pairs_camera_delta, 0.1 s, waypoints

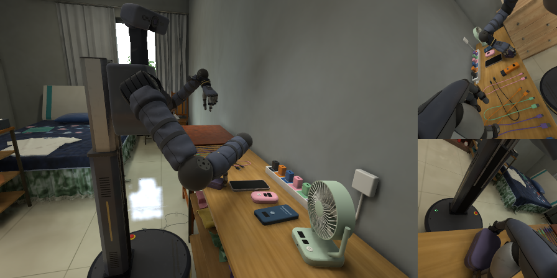R 29 185 893, -3 96 28, -88 -15 44, 72, tips 14 4 125, 23 91 126, 7 92 125, -10 43 56, -22 42 51. L -6 -183 1244, -3 96 28, -48 -26 84, 28, tips 15 -17 124, 15 -76 125, 7 -43 74, -10 -40 66, -21 -39 60. Base. Camera 442, 3 -96 -28

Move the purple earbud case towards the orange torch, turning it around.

R: position x=+1 y=-1 z=+1 rotation rx=-0.3 ry=-0.1 rz=-0.2 grip=-15 thumb thumb_x=+1 thumb_y=+8 thumb_z=+0 index index_x=+0 index_y=-4 index_z=+0 middle middle_x=-1 middle_y=-5 middle_z=+0 ring ring_x=+0 ring_y=+0 ring_z=+0 little little_x=+0 little_y=+0 little_z=+0 | L: position x=+0 y=+1 z=+1 rotation rx=-0.1 ry=-0.1 rz=-0.3 grip=-1 thumb thumb_x=+0 thumb_y=+0 thumb_z=+0 index index_x=+0 index_y=+0 index_z=+0 middle middle_x=+0 middle_y=+0 middle_z=+0 ring ring_x=+0 ring_y=+0 ring_z=-1 little little_x=+0 little_y=+0 little_z=+0 | base forward=+0 left=+0 turn_left=+0.0
